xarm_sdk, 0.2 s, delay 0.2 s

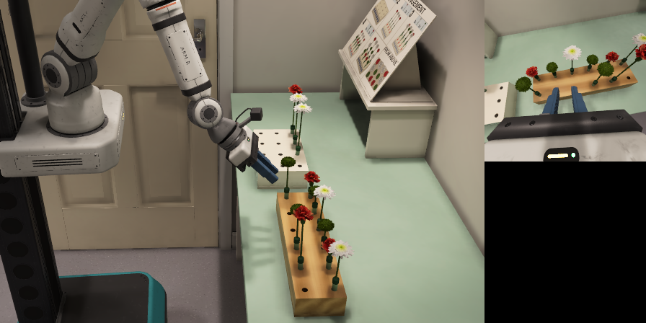R 553 -305 997, 70 -12 -70, -17 -99 0, 24. Base. Camera 346 -1439 1750, 10 84 -53, 99 -11 2
arm.set_servo_cartesian([553.4, -305.2, 996.7, -179.8, -45.2, -10.0])
arm.set_gripper_position(182)
base.move(0.0, 0.0, 0.0)

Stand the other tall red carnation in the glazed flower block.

arm.set_servo_cartesian([542.8, -403.4, 993.3, -179.8, -45.6, -13.6])
base.move(-0.1, 0.0, 0.0)
